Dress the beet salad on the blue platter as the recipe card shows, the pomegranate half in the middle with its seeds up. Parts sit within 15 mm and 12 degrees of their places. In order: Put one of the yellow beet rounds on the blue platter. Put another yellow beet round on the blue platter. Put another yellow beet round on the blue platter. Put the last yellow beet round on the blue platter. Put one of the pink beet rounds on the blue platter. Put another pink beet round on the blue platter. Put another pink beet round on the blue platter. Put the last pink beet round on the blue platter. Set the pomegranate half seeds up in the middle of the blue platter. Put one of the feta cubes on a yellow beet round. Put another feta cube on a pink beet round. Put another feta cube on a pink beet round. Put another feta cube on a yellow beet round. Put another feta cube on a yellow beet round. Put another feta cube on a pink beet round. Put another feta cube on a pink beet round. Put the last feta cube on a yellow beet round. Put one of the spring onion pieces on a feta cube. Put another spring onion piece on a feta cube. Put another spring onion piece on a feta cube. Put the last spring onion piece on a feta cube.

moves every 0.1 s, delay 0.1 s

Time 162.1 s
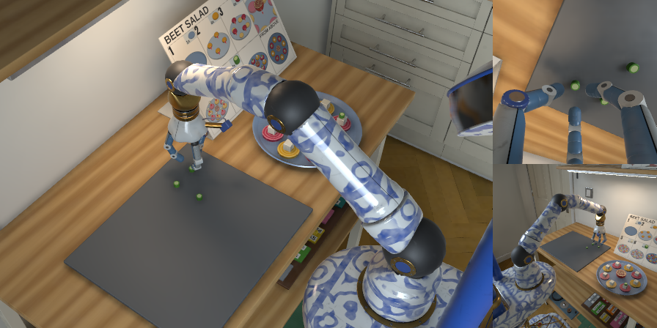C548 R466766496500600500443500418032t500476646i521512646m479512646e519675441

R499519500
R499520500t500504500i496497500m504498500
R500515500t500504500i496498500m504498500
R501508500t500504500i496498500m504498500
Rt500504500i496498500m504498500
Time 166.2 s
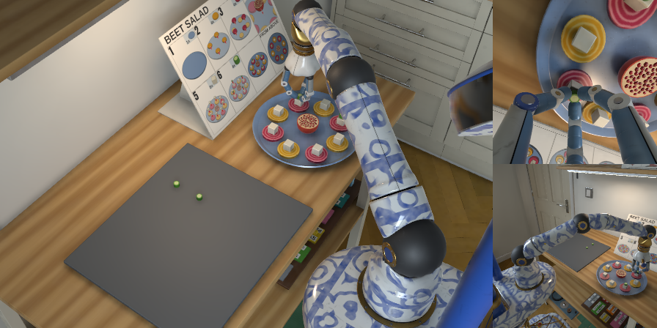C548 R537767555500600500443500418011t500486646i511506646m488507646e551690475

hold
Rt500503499i496498498m504498498
R500499500t500499500i499500500m501500500
Ri501501500m499500500
Rt500498500i502501500m498501500
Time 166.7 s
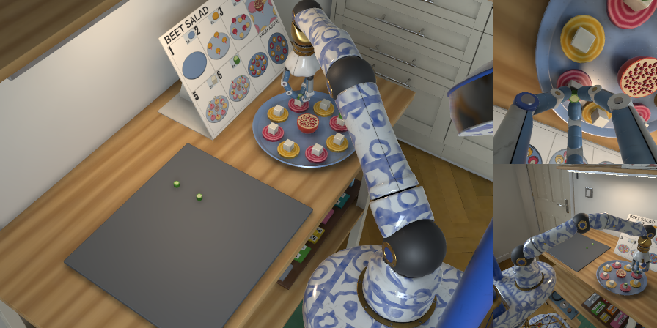C548 R537767554500600500443500418012t500486646i512506647m488507647e551689475

Rt500498500
R500499500t500497500i502501500m498502500
R499492499t500492500i508505500m493504500
R497485496m493504500
R488483485
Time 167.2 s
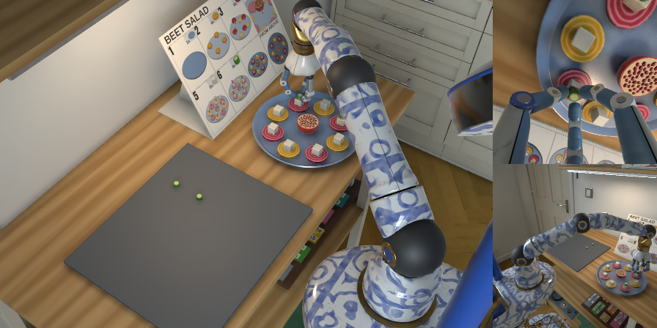C548 R537766554500600500443500418020t500481646i515508647m485509647e551689475

R478486472
R470491462
R467495458
R467498457e483476470
R467499457e483480471
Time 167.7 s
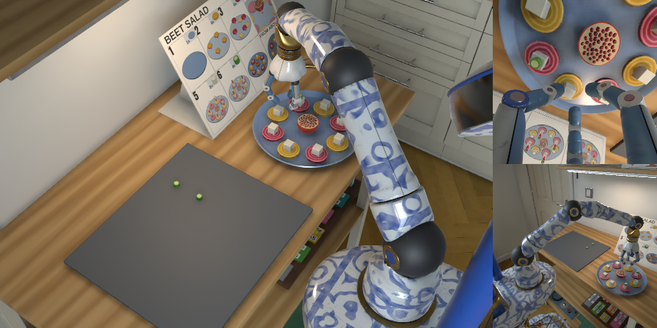C548 R525760539500600501443501418032t500476646i521512647m479512647e545675463

R466499457
R466499457
R466500457
R466500457
R466499458
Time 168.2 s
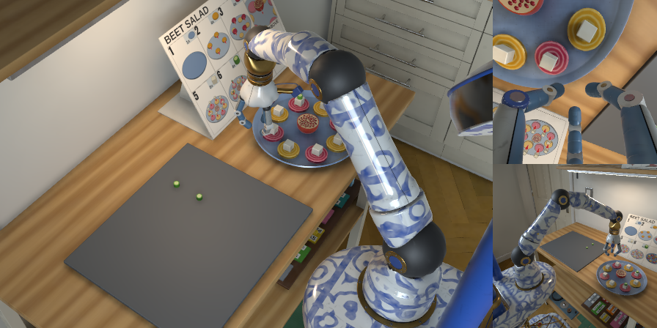C548 R506760516500600501443501418032t500476646i521512647m479512647e538665448

R466499457
R466500457
R466500457
R466501457e487498479
R467502458
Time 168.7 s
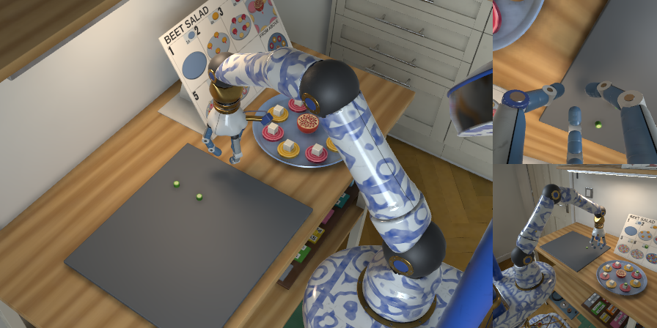C548 R487760493500600501443501418032t500476646i521512647m479512647e533660436

R470506462
R476510469
R483513479
R490514488
R497509495
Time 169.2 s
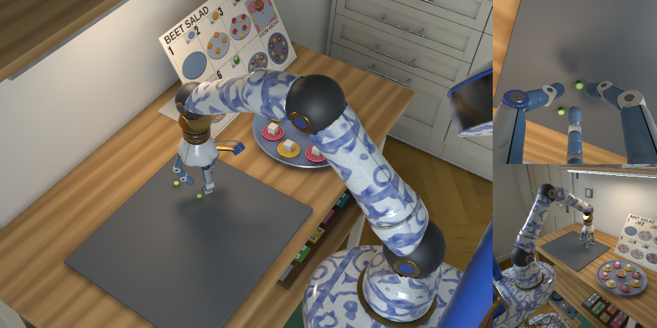C548 R472764475500600500443500418032t500476646i521512647m479512647e526662428

hold
hold
hold
R499510501t500502500i497499500m502499500
R499520502t500504500i496497500m504498500
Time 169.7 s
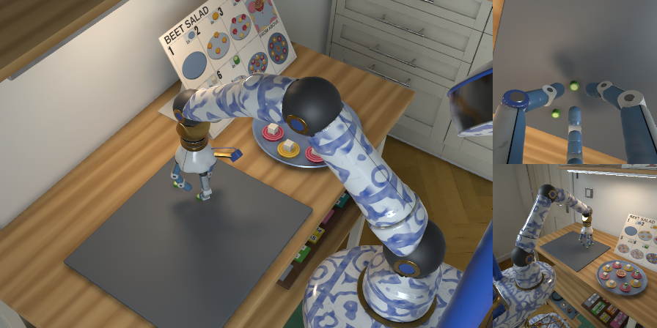C548 R471766473500600500443500418032t500476646i521512647m479512647e525662428

R499521501t500504500i496497500
R500516500t500504500i496497500m504498500
R500508500t500504500i495498500m504497500
Rt500504500i495498500m504498500
Rt500504500i496498500m504498500
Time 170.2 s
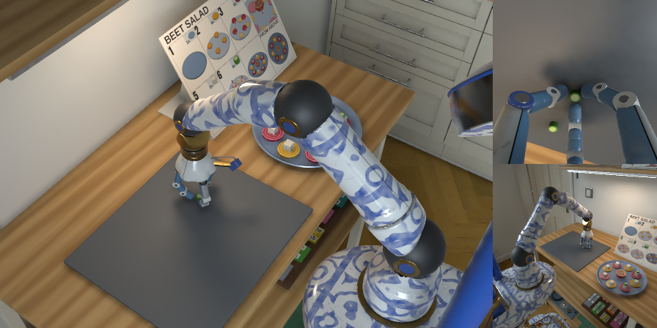C548 R471774474500600500443500418021t500481646i516509647m484509646e522666430

R501503500t500504500i496498500m504498500
Rt500504500i496498500m504498500
R501502500t500500501i500499500m500499500
R500497500t500502499i496497498m504498498
R501491501t500504497i493496496m507496496
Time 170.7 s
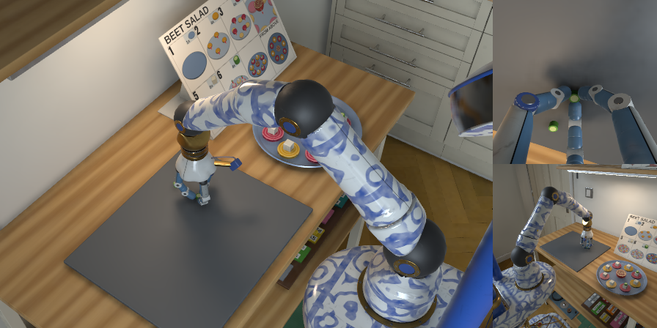C548 R471774474499600500443500418012t500486647i512507647m487508647e523666430

R506481503t500505497
R510475504t500506498m507496497
R507483503
R502494501
hold
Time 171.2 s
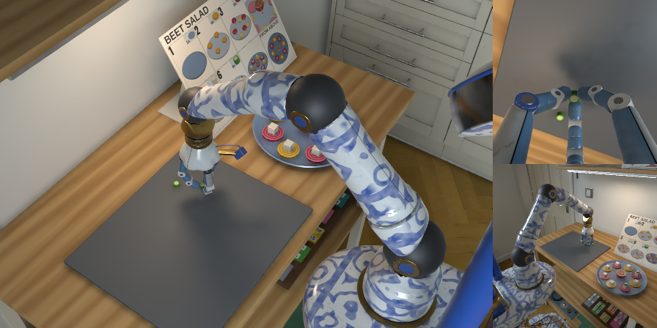C548 R474766475499600500443500418011t500486646i511506646m488507646e527662429

hold
R511493505
R524487511
R538488518e519488501
R546493522e520489503
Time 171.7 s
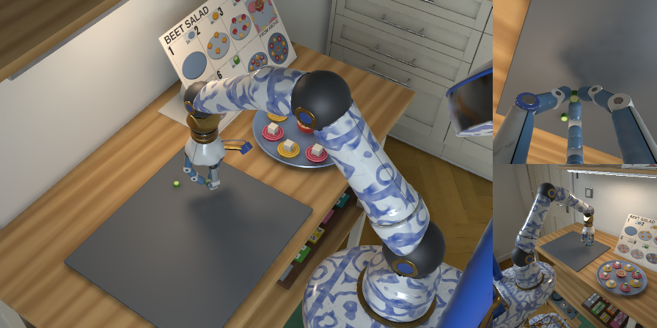C548 R479763477500600500443500418011t500486647i511506646m488507646e530659429

R550497524
R551499525
R550500524
R551500524500501499500
R551499524
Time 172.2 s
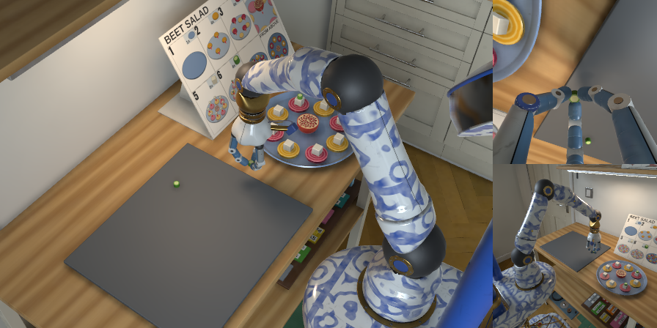C548 R505761490499600500443500418011t500486647i511506646m488507646e542654432

R550499525
R550500525
R549502524
R544503521
R537505517
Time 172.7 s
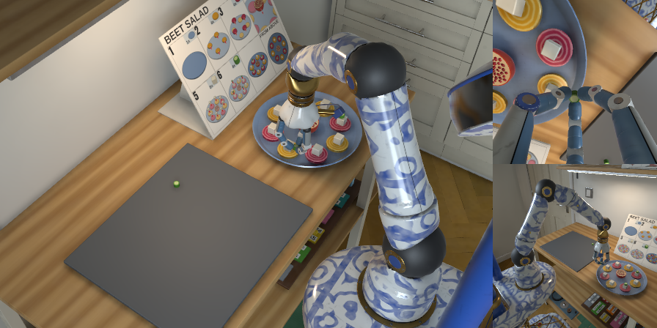C548 R533762503500600500442500418011t500486647i511506646m488507646e552653438

R525509512
R514511507
R505511503
R501509500500500500500
hold
